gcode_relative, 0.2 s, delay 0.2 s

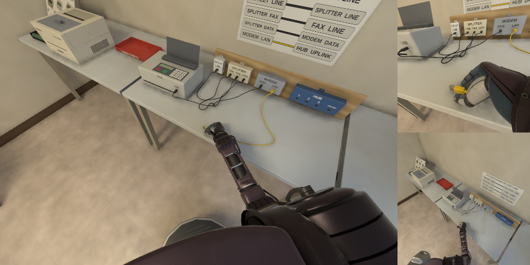R 546 -220 11, 58 42 -70, 59 -81 1, 15, tips 13 20 104, 13 58 105, 5 36 62, -8 34 55, -18 33 50. Base. Head -19 55. Camera 118 -25 656, 54 -18 -82, -32 -95 0

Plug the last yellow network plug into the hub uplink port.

G91 G1 X0.0 Y0.0 Z0.0 A0.0 B0.0 C0.0 S7.9
M100 (thumb) 0.2 1.9 0.0
M100 (index) 0.1 -2.5 0.0
